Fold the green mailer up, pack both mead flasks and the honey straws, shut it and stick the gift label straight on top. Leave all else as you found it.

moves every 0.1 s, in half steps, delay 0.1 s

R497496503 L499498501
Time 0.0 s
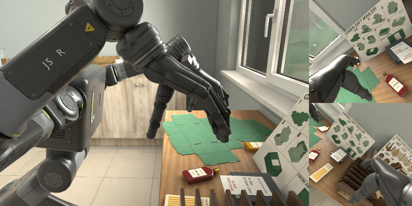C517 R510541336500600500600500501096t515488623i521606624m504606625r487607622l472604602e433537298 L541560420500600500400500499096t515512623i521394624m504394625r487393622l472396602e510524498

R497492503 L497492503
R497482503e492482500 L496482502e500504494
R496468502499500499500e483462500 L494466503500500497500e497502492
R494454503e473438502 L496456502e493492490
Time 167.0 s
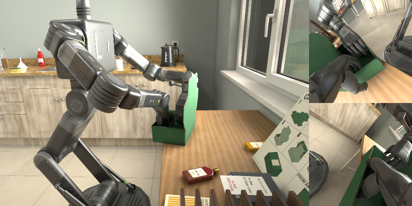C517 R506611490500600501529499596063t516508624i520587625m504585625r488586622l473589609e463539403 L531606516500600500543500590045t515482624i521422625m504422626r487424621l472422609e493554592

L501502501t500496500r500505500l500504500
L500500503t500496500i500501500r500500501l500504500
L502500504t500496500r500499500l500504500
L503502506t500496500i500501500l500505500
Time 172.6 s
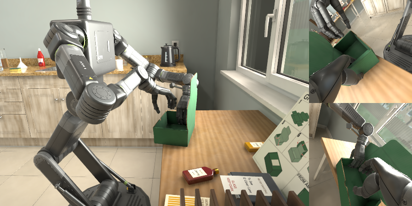C517 R508582493519598508587480545050t515514624i521579626m504580625r488580622l473583609e453549403 L532609518500600500543500590003t516451622i521432625m504433624r488435621l473434609e492555593

R501496520504536493500
R502498530504536493500
R503502544503536491500
R505508562503536491500
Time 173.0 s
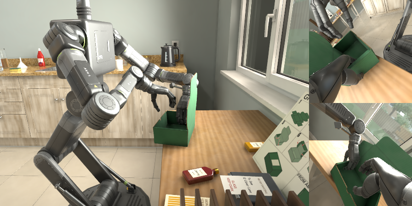C517 R509582497525597506594474523050t515514624i521579626m504580625r488580622l473583609e453556411 L532609518500600500543500590003t516451622i521432624m504433623r488435620l472433609e492554592

R505514582500536492500e529550627 Lt502474485m501511495l500501500
R506518599500538492500e529542644
R506520605500538492500e520532651
R505522593498532493500e506518633
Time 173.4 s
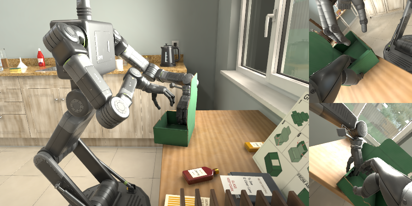C517 R510585515531595499595469497051t515514624i521579626m504580625r488580622l473583609e458567436 L532609518500600500543500590003t516451622i521432624m504433623r488435620l472433609e492555593

R503530561498520496500e497510585 Ll500499500
R501534528500510497500e493508537
R497524506
R499506499
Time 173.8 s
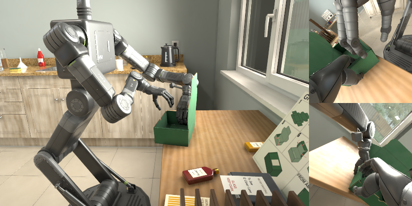C517 R511592526534594494593466484051t515514624i521579626m504580625r488580622l473583609e457570456 L532609518500600500543500590003t516451622i521432624m504433623r488435620l473433609e492555592

hold
hold
hold
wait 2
R498498496 Lm500512494r500505498l500501500
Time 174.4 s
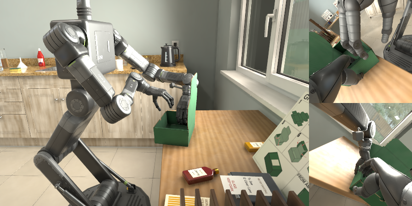C517 R511592526533594494593466484051t515514624i521579626m504580625r488580622l473583609e457570456 L532609518500600500543500590003t516451622i521432624m504433623r488435620l473433609e492555592

hold
hold
hold
R493502487500492500500 Lt501476487i500517495m501511495l500499500
R488506478500486500500 Lt500484492i500513497m501509496r501504499
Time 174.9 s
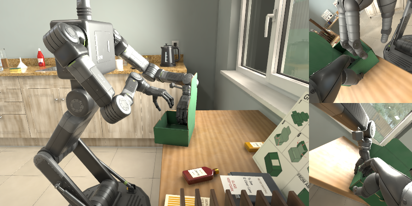C517 R511592526533594494593466484051t515514624i521579626m504580625r488580622l473583609e457570455 L532609518500600500543500590003t516451622i521432624m504434623r487436620l473433609e492555592

R491508480 Lt499488494i500510498m500508496r501503499
R495510490500496500500 Lt499490495i500508498m500507497r501502499
R499512499 Lt499491496i500507498m500505498r500502499
R499512501 Lt499492497i500506499m500504499r500501500
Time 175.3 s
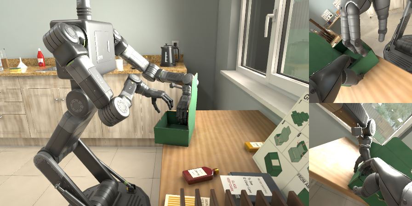C517 R510594523534594496594466491051t515514624i521579626m504580625r488580622l473583609e456570449 L532609518500600500543500590004t515452622i521432625m504434623r488436620l473433609e492555592

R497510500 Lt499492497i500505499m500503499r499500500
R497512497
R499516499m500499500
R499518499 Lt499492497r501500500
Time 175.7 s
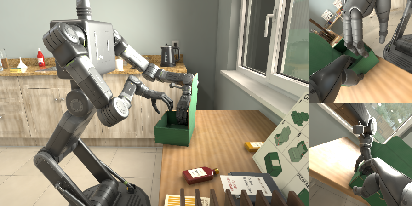C517 R510595523535594496593465491051t515514624i521579626m504581625r488580622l473583609e455571449 L532609518500600500543500590005t515453623i521432625m504434623r487435620l473433609e492555593

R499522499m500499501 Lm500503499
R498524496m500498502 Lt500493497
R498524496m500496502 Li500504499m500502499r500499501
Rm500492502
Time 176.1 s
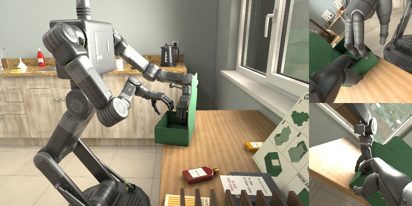C517 R510596523536593496593463491054t515514624i521579626m504587625r488580622l473583609e455571449 L532609518500600500543500590005t515453623i521432625m504434623r488435620l473433609e492555593

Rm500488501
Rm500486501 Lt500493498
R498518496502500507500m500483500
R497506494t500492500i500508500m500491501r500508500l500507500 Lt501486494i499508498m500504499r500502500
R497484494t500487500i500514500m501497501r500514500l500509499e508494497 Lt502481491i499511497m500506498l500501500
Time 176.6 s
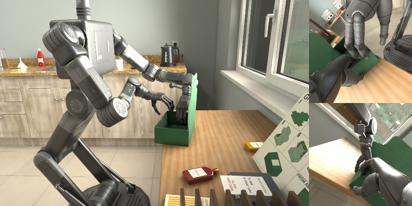C517 R510596523537593496592463491055t515514624i521579626m503589626r488580622l473583609e455571449 L532609518500600500543500590006t515453623i521432625m504434623r488434621l473433609e492555593

R496466475497494509500t500486500i500514500m501501500r500514500l500510498e515488476 Li499512497r500502499
R496456441493486504500m500506500e512480435 Lm500507498r500503499
R493460408487478505500m500509499e506472398 L508498497501494499500
R493468394486472503500l500502499e498460377 L527498498501482499500r500502500l500501500
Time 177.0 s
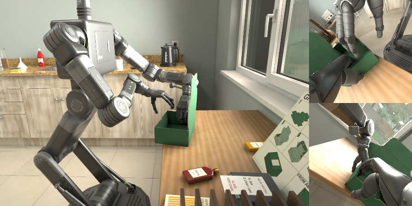C517 R509591518534594495594466496076t515500624i521594626m504588627r488595622l472593607e457569443 L532609518500600500543500590004t515452623i521432625m504434623r488435621l473433609e492555593

R493472391483470503500m500504499e489450372 L540498499500472500500
R493474391483470503500l500501500e480440370 L544498500500468500500
R493480414487476502500l500499501e477446399 L535498500500476500500
R496490455l500500501 L517498500500488500500
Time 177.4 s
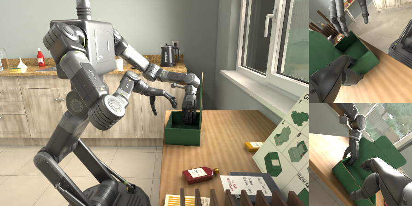C517 R509585495534594491593468520081t515499624i521595626m504595626r488595622l472596607e455559417 L539609518500600500527500596004t514452623i521433625m504434623r488435621l473434609e493554592

R497496489l500501500 Lr500503499
hold
hold
hold
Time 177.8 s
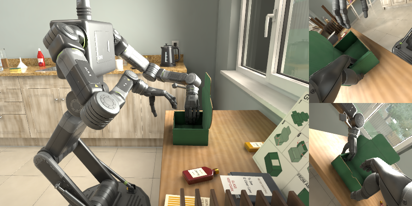C517 R508584490534594491592469525081t515499624i521595626m504595626r488595622l472596607e454555410 L542609518500600500522500598004t514452623i521433625m504434623r488435621l473434609e493554592

hold
R500500500 L497498500
hold
hold
hold
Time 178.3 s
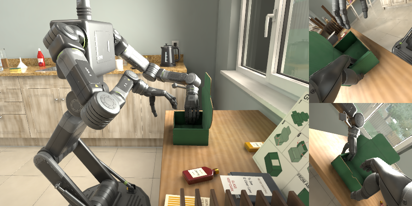C517 R508584490534594491592469525081t515499624i521595626m504595626r488595622l472596606e454555410 L541609519500600500522500598004t514452623i521433625m504434623r488435621l473434609e493554592

R495490456493488502500 Lt501491497i500506499m500504499r500502500
R491480411487474502500 L497496500t499500500i500501500m500501500r500501500
R490474386484468502500e437400380 Lt500501500i500499500m500499500r500499500l500499500
R487474389484468502500e429394394 L499496499t500501500i500498500m500498500r500498500l500498500
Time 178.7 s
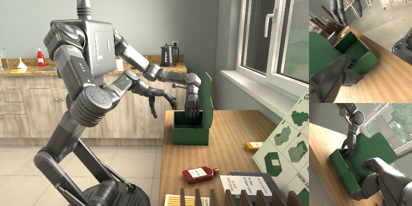C517 R508581475535593489587472540081t515499624i521595626m504595626r488595622l472596606e446544395 L541609519500600500522500598007t514455624i521432625m504434623r488435621l473434609e493554592

R486472390484470502500e418392409 L499492499t500501500i500497500m500497500r500497500l500497500
R483472393486470500500 L499482501t500502500i500497500m500497500r500496500l500496500
R480470396484472499500 L499448501t500516500i500492500m500491501r500491500l500491500
R475468396483474498500 L499414501t501526500i500487500m500485501r500488500l500489500
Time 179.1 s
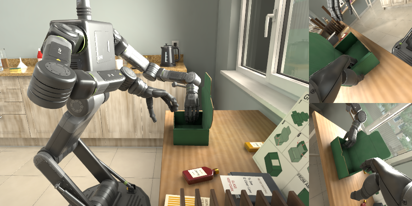C517 R505577455537592486578478559081t515499624i521595626m504595626r488595622l472596606e433527381 L541607519500600500522500598012t514456624i521429625m504430624r488432621l473430609e493554592

R469464399479476496500 L499396504499498499500t501527500i500486500m500484501r500487500l500488500
R468462400477478495500 L496400513494494500500i500491500m500490501r500492500l500494500
R465462403476478494500 L494422530484488499500i500498500m500497501r500497500l500497500
R462462406476480494500 L489452547476482499500i500502500m500502500r500501500
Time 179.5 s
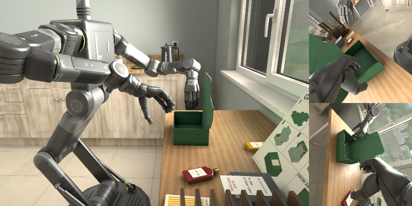C517 R500569434543588480566485574081t515499624i521595626m504595626r488595622l472596606e412510374 L541586520501600497519503598055t515484624i521414625m504414625r488418621l473418609e495549597

R461460405473482494500 L487476557472478501500t500502501i500504500m500504500
R464462413473484494500 L487488557470478499500i500504500m500504500
R479476444482490496500 L487494557472478498500i500504500m500504500
R492490479 L487494557472478498500
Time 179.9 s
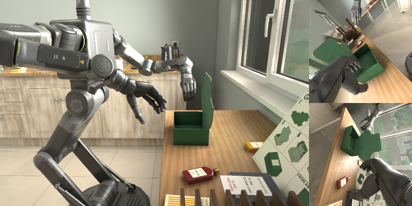C517 R493561414551581470556496583081t515499624i521595626m504595626r488595622l472596606e389498377 L538581531505597476503524597053t515487625i521419625m504419625r488420622l473418609e481549615

R501498499499498501500 L489494555470478499500
L489494555470476499500
R501500501 L489494553472478498500
L487494551472478498500e427494539
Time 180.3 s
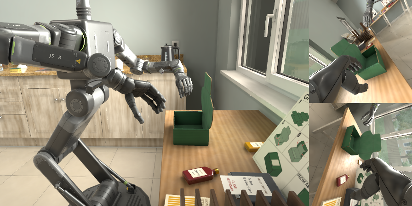C517 R493561413551581470555497584081t515499624i521595626m504595626r488595622l472596606e389498377 L535579540511591459490542590051t515486625i521420625m504420625r488420622l473418609e469549623

L486496553472478498500
L487496554473478499500
L489496553472478501500
L490496548473478499500
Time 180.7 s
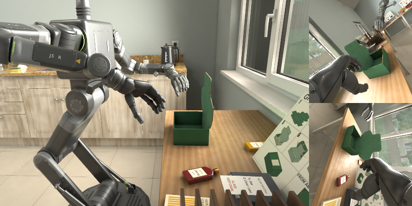C517 R492561414551581470555497583081t515499624i521595626m504595626r488595622l472596606e389498377 L533578551520581444477559577051t515486625i521420625m504420625r488420622l473418609e453549629

L494498533482486499500
L499500513
L503500500500500500500
hold
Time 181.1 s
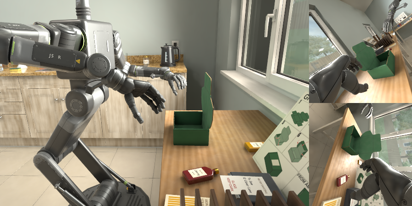C517 R492561414551581470555497583081t515499624i521595626m504595626r488595622l472596606e389498377 L531577556526574438472567568051t515486625i521420625m504420625r488420622l473418609e443553628

L501500499
hold
hold
R503500500 L503502500
hold
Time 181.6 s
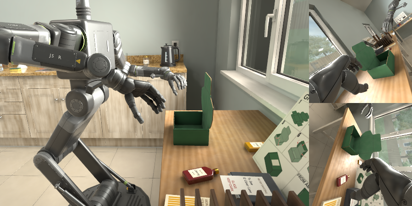C517 R493561414551581470555497583081t515499624i521595626m504595626r488595622l472596606e389498377 L531577556526574438472567569051t515486625i521420625m504420625r488420622l473418609e443553628

hold
hold
hold
L503500500 B500499507
B500496520
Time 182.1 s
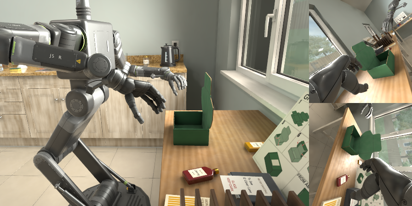C517 R493561414551581470555497584081t515499624i521595626m504595626r488595622l472596606e390498377 L531577556526574438472567569051t515486625i521420625m504420625r488420622l473418609e443553628

B499494535
B499492547
B499490557
B499488565
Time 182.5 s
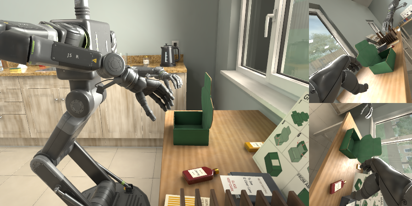C517 R503561420554581476545497589081t515499624i521595626m504595626r488595622l472596606e402498373 L525578566533574442464567565051t515486625i521420625m504420625r488420622l473418609e432553627

B499488571
B499488573
B499487574
B499487572
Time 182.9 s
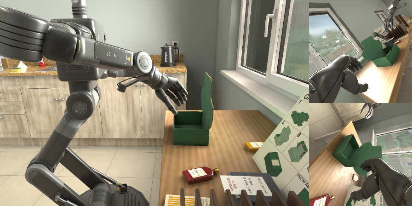C517 R519561434558581488525497597081t515499624i521595626m504595626r488595622l472596606e429498367 L509578581544574450451567556051t515486625i521420625m504420625r488420622l473418609e406553622

B499489565
B499491555
B500492545
B500494532
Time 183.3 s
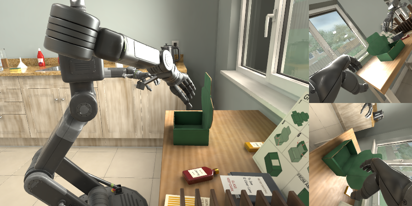C517 R531561450559581499505497600081t515499624i521595626m504595626r488595622l472596606e461498367 L492577593554574460441567545051t515486625i521420625m504420625r488420622l473418609e380553610

B500497518
hold
hold
hold
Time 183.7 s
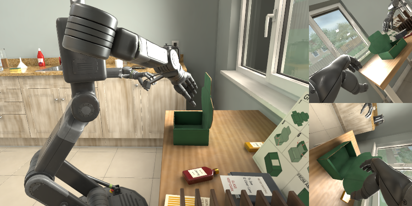C517 R533561453559581501502497600081t515499624i521595626m504595626r488595622l472596606e465498367 L490578594555574461439567543051t515486625i521420625m504420625r488420622l473418609e377553608

hold
hold
R525492480506500500500
R547482459513500498500
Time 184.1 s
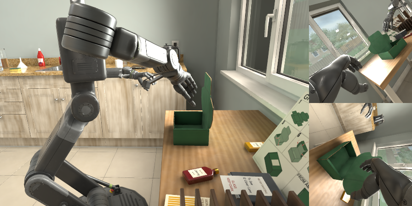C517 R534561452559581502502496600081t515499624i521595626m504595626r488595622l472596606e464498367 L490578594555574461439567543051t515486625i521420625m504420625r488420622l473418609e377553608

R568478449516502498500
R582482451516504498500
R594494462513502498500
R597512476507502498500
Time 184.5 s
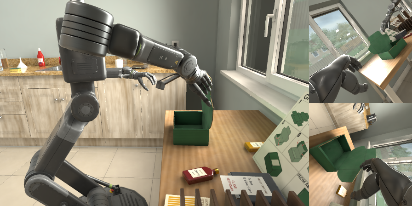C517 R548557443560579509504486599081t515499624i521595626m504595626r488595622l472596606e464497367 L490577594555574461439567543051t515486625i521420625m504420625r488420622l473418609e377553608

R597530490
R593546500499500499500
R587556508496498502500
R584562510493500502500
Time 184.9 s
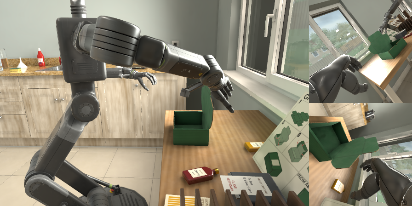C517 R570566442560579510503485599081t515499624i521595626m504595626r488595622l472596606e481506374 L490578594555574461439567543051t515486625i521420625m504420625r488420622l473418609e377553608

R580564512492500500500e573536548
R580566512492500500500
R581564513492500500500
R578568513490498502500
